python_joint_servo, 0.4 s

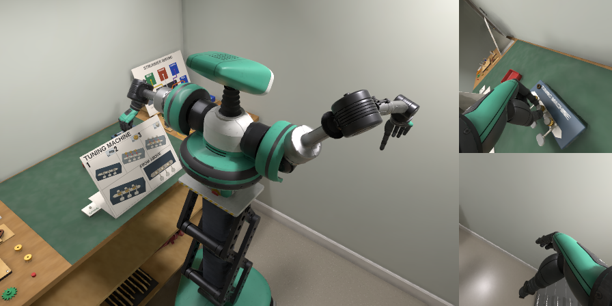R joints 15 147 -28 112 -28 35 163, 391 -450 419, 0 0 -100, 100 0 0, 96, tips 15 -12 123, 21 106 124, 4 106 125, -13 107 122, -28 104 102. L joints 8 84 -47 48 82 -80 132, 116 772 56, -1 0 -100, 97 -24 -1, 0, tips 15 -36 125, 15 -60 126, 7 -43 75, -10 -40 66, -21 -39 59. Torso joints 401. Base. Camera -746 -526 1092, 64 44 -62, 60 -80 5
right.servo_j([0.268, 2.565, -0.496, 1.957, -0.483, 0.608, 2.849])
right.gripper.move(0.096)
right.move_thumb(0.015, -0.012, 0.123)
right.move_index(0.021, 0.106, 0.124)
right.move_middle(0.004, 0.106, 0.125)
right.move_ring(-0.013, 0.107, 0.122)
right.move_little(-0.028, 0.104, 0.102)
left.servo_j([0.143, 1.474, -0.828, 0.845, 1.438, -1.400, 2.306])
left.gripper.move(0.000)
left.move_thumb(0.015, -0.036, 0.125)
left.move_index(0.015, -0.060, 0.126)
left.move_middle(0.007, -0.043, 0.075)
left.move_ring(-0.010, -0.040, 0.066)
left.move_little(-0.021, -0.039, 0.059)
torso.move(0.401)
base.move(0.000, 0.000, 0.000)

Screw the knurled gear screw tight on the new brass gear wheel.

right.servo_j([0.265, 2.565, -0.493, 1.955, -0.483, 0.607, 2.850])
left.servo_j([-0.031, 1.702, -0.968, 1.186, 1.469, -1.008, 2.187])
left.move_thumb(0.016, -0.050, 0.120)
left.move_index(0.018, -0.041, 0.120)
left.move_middle(0.007, -0.043, 0.069)
left.move_ring(-0.010, -0.040, 0.061)
left.move_little(-0.020, -0.040, 0.055)
